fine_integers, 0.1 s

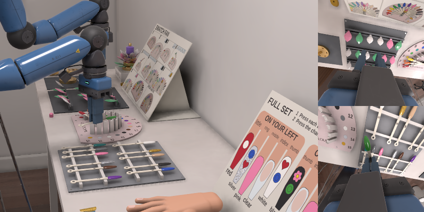R 365 -169 103, 0 -1 -100, 43 -90 1, 7. L 472 375 134, 1 0 -100, 0 -100 0, 31. Base. Camera 148 -1572 594, 26 92 -31, 96 -27 1
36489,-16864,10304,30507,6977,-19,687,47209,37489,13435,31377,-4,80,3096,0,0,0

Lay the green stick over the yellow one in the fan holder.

37990,-10501,10286,29943,9375,-37,0,47211,37508,13418,31368,-4,83,3096,-6,18,2
